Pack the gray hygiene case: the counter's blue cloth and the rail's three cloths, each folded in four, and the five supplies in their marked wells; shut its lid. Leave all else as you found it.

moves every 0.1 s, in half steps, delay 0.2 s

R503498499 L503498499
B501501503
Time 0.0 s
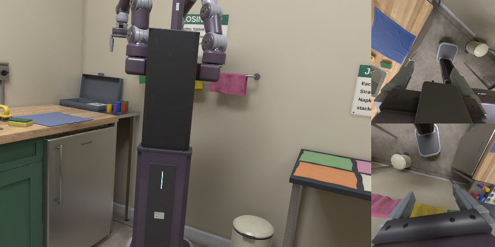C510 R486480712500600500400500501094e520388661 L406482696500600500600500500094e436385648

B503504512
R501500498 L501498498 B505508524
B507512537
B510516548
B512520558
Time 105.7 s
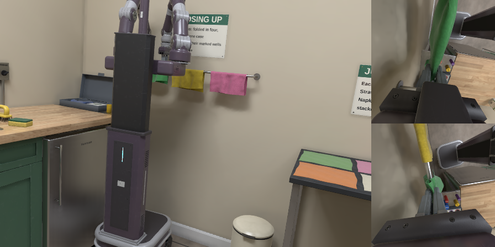C510 R464499783500600500458500409009e480392735 L426500800500600500459500409016e412389758

hold
hold
hold
hold
hold
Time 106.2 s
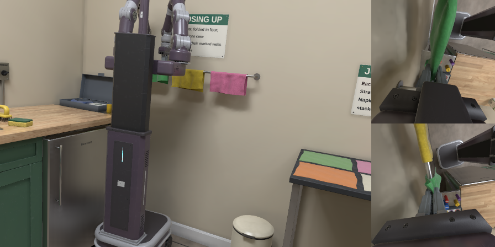C510 R464498783500600501459501409008e480392735 L426500800500600500459500409016e412389758

hold
hold
hold
hold
hold
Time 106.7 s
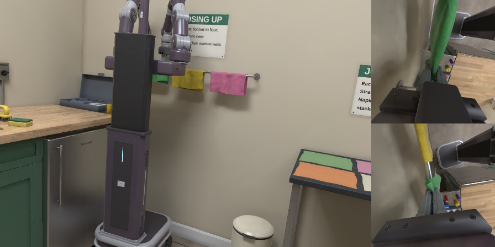C510 R464498783500600501459501409008e480392735 L426500800500600500459500409016e412389758

hold
hold
hold
hold
hold
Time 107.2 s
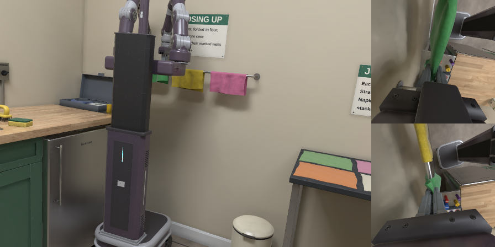C510 R464498783500600501459501409008e480392735 L426500800500600500459500409016e412389758

hold
R501508494 L500494496
R501506494
R501504494 L500492496
R501502494498500499505 L500490496
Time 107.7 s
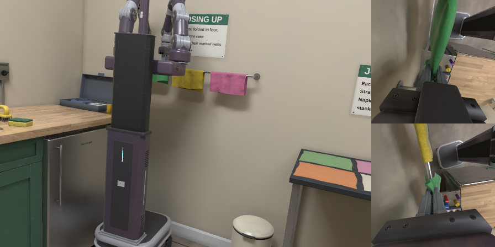C510 R464498783500600501459501409007e480392735 L426499800500600500459500409016e412389757

L500492496500500500505
R500502491500500500505 L500496496500500500505
L500498496500500500505
R502504496499500502505 L499500497500500500505
L501502498499500502505
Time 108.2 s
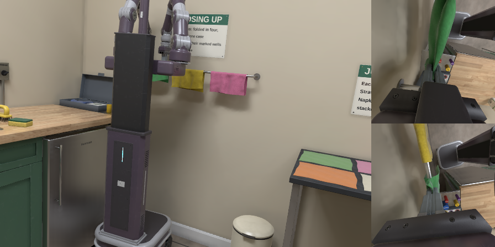C510 R464498782500600501459501409003e480392734 L426497799500600500459501409008e411388756

L500504496499500502505
L500504496
R503504499501500498500
hold
hold
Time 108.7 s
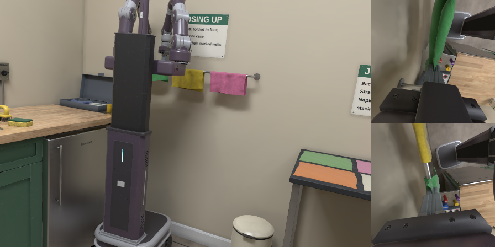C510 R464498782500600500459500409003e480392735 L426497800500600501459501409005e411388756

hold
R503502499 L500502496
R503498499 L500498496
R503496499 L500496496
R501494498 L501494498
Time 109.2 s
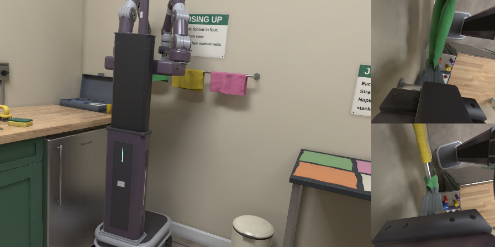C510 R464498782500600500459500409002e480392735 L426497799500600501459501409005e411388756

R501494498 L501492498500500500505
R501494498 L501490498
hold
hold
hold
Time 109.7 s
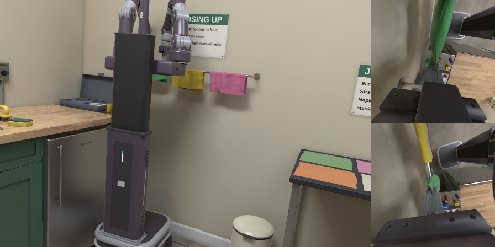C510 R464496782500600500459500409002e480392734 L426496800500600500459500409002e411387754

hold
hold
R500490496503500499500 L500492496503500499500
R500478496505500498500 L500480496505500498500
R498466495508500497500 L500468496506500497500
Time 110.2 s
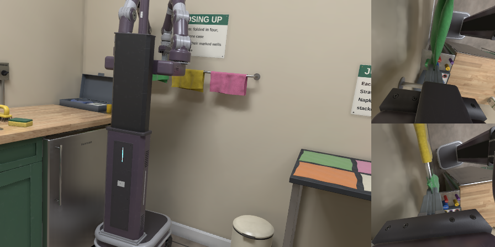C510 R464496782500600501459501409002e480391733 L426495800500600501459501409002e410387754

R499460493509500496500 L499458493509500496500
R499456493513500493500 L499456493513500493500
R499456493515500492500 L498456495514500494500
R499456493517500493500 L498458495517500493500
R499456493517500493500 L499456493518500491500
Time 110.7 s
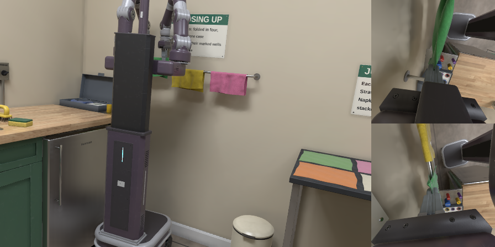C510 R463486781505599511459512410002e482387724 L426485799505599510459511409002e406384742

R497456492518500491500 L498456490518500491500
R498456490518500491500 L498458490517500493500
R497464492515500492500 L497466492514500494500
R499476493512500495500 L498474495512500495500
R499488497 L499486497
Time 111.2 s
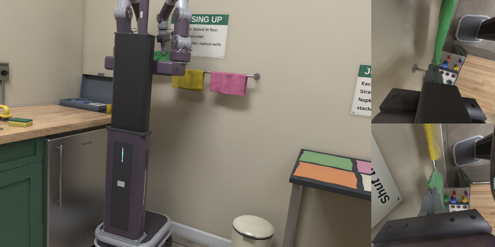C510 R463475780512596526460528413002e485384713 L425475797512596526460528413002e401384726

hold
hold
hold
R503498499
hold
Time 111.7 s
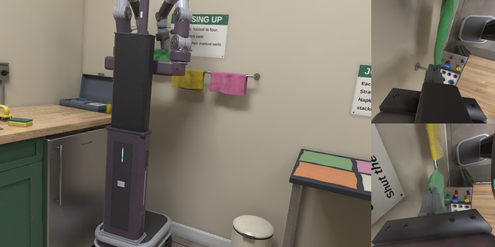C510 R462474779513595528461531413002e486384711 L425473797513595528461531413002e400384723

hold
hold
hold
hold
hold
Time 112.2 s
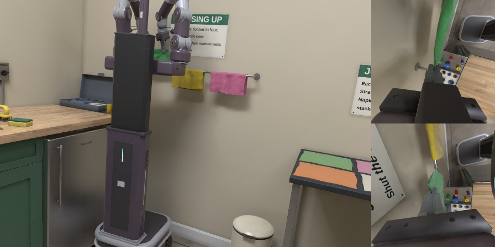C510 R463473779513595528461531413002e486384711 L425473796513595528461531413002e400384723

hold
hold
hold
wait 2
B498500503
B489498514
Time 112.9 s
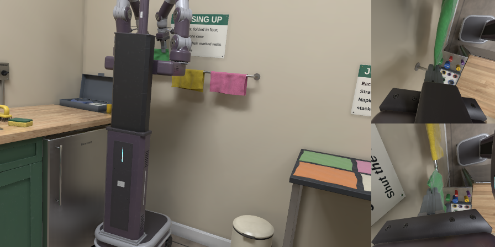C510 R463473779513595528461531413002e486384711 L425473796513595528461531413002e400384723

B475495530
B461492547
B450490560
R499494481503500499500 B444488567
R501498489 B443488568
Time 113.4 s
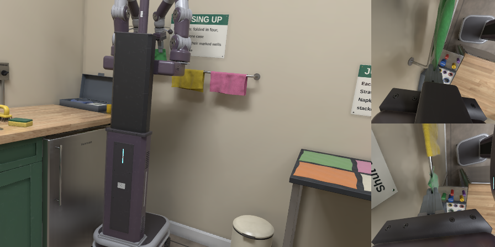C510 R453474771510595529470530410002e483384701 L414474784510595529470530410002e396384701

B448489564
B456491554
B468493540
B483496521
B495499510
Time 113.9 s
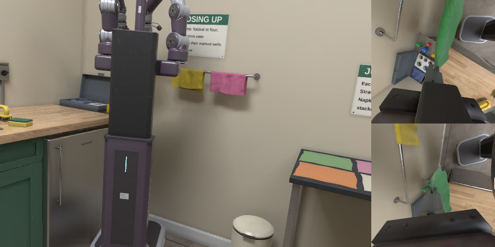C510 R436473741503595532490532406002e480384685 L395473745503595531490532406002e395384668

B499501513
B498501526
B495501541
B493502553
B491502563
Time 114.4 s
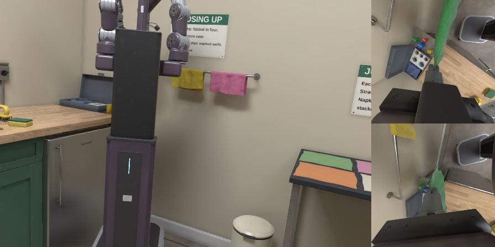C510 R431474740501595531497531405002e478384686 L389474742501595530497530405002e395384662

B490502571
B490502576
R502500505 B490502578
B491502578
B491502575
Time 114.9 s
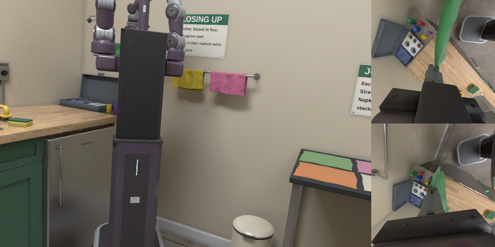C510 R411473728493595531521531407002e470384689 L371473719493595530521531407002e396384645

B491502569
B492502561
B493502551
B495501539
B497501526
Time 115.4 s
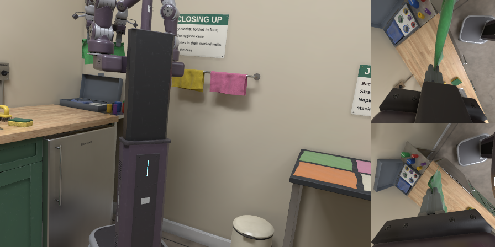C510 R395474714486595528543531415002e462384690 L358473695486595528543531415002e400384630

hold
hold
hold
hold
hold
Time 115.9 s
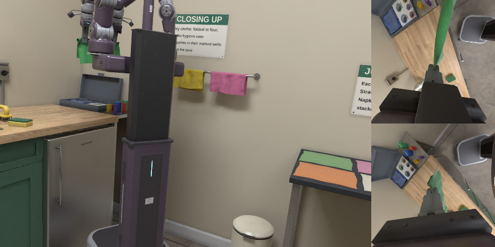C510 R391474710484595527548531418002e460384690 L355473689484595527548531418002e401384627

hold
hold
hold
hold
hold
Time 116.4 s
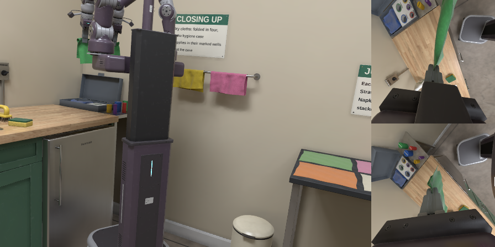C510 R391474710484595527548531418002e460384690 L355473689484595527548531418002e401384627

hold
hold
hold
hold
hold
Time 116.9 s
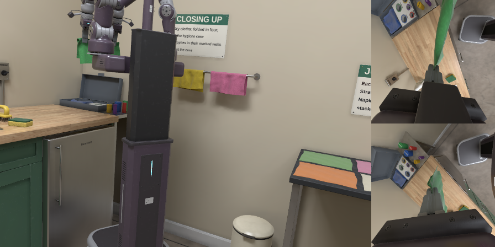C510 R391474710484595527548531418002e460384690 L355473689484595527548531418002e401384627

hold
hold
R488508510502496501500 L490508506502496501500
R473520522504494502500 L477520513504494502500
R454534537504490505500 L463534524504490505500
R439544547506486505500 L451544529506486505500
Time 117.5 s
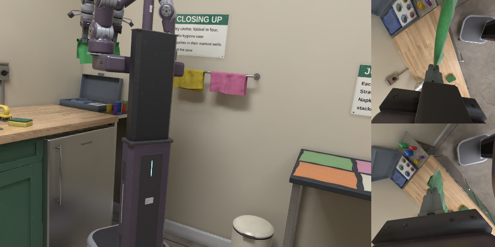C510 R390475712484595527549532419002e457385691 L354474690484595527549532419002e399384630

R433550551506484505500 L447550533506484505500
R433552551508484506500 L448550531508484506500
R435552547508484506500 L450550531508484506500
R438552545508484506500 L454552528508484506500
R440554546507484508500 L456554529507484508500
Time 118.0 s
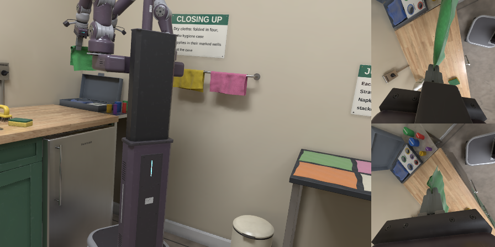C510 R374487724477593529557537427002e439391696 L341487698477593529558537427002e386385645

R440556546507484508500 L456554529507486508500
R441558544507486508500 L457556530508488506500
R442558542507486508500 L457558530508486506500
R441558539506486510500e468530517 L458560528507486508500e493590510
R444558538506486510500 L460560524506486510500
